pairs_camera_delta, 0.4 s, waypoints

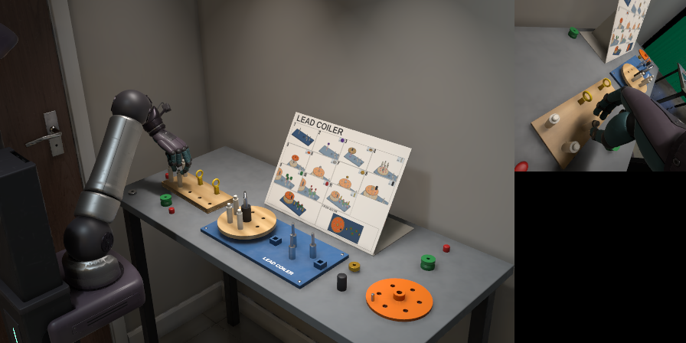R -253 -9 1983, 4 90 44, 89 17 -43, 21, tips 15 29 125, 24 66 125, 6 65 125, -10 40 66, -21 39 59. Base. Camera 1733, -5 -90 -44

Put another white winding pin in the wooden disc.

position x=+0 y=+15 z=+6 rotation rx=-0.4 ry=+0.1 rz=-0.1 grip=-13 thumb thumb_x=+0 thumb_y=+7 thumb_z=+0 index index_x=+0 index_y=-5 index_z=+0 middle middle_x=+0 middle_y=-7 middle_z=+0 ring ring_x=+0 ring_y=+0 ring_z=+0 little little_x=+0 little_y=+0 little_z=+0
